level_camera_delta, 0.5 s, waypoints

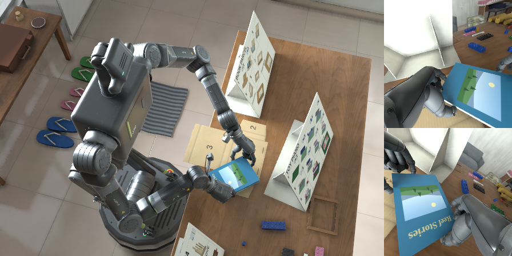R 134 1705 622, 4 99 15, 94 1 -34, 48, tips 6 4 123, 15 91 124, 6 44 74, -10 40 66, -22 39 60. L 226 1702 762, -12 91 -39, -95 0 30, 47, tips 10 -5 123, 15 -89 124, 6 -44 74, -10 -40 66, -22 -39 60. Base. Camera 1754, 0 88 48, 100 0 0

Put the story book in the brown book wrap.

R556496548502458499485t506512499i504487500m500500499r500500499l500500500 L500499554498463501485t500497500i505513500m500501501r500500501l500500500 B500500500
